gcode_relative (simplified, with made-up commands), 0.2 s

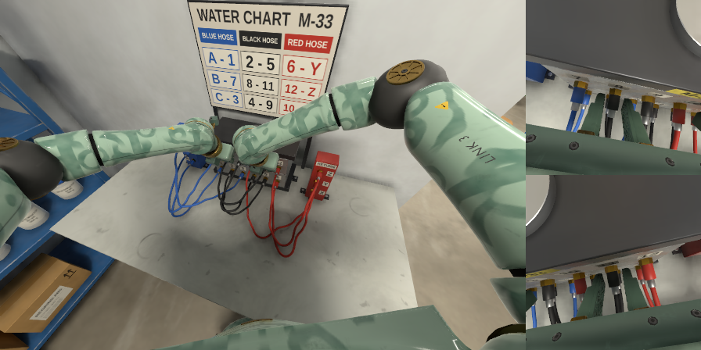R 565 -65 134, 46 -22 -86, -43 -90 0, 26. L 625 66 133, 48 -22 -85, -43 -90 -1, 25. Base. Camera 135 -8 578, 66 -8 -75, -12 -99 0

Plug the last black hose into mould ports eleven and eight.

T1 G91 G1 X-1.7 Y-0.1 Z-0.3
T2 G91 G1 X-1.9 Y0.6 Z-0.1 A0.0 B0.0 C0.0 S26.3
M100 (base) 0.5 -0.3 -0.1
